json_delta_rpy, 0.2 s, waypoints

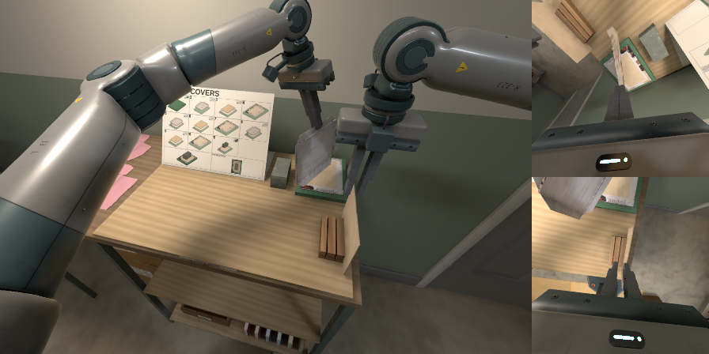R 482 -164 217, 0 -1 -100, -18 -98 1, 13. L 694 -102 257, 13 -37 -92, 65 73 -20, 0. Base. Camera 141 4 536, 75 5 -66, 6 -100 0

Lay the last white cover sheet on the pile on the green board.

{"right": {"position": {"x": 0.0, "y": -0.1, "z": -0.1}}, "left": {"position": {"x": 24.4, "y": -40.6, "z": -14.4}, "rotation": {"roll": -2.9, "pitch": 1.6, "yaw": 11.0}}, "base": {"forward": 0.2, "left": -0.1, "turn_left": 0.0}}
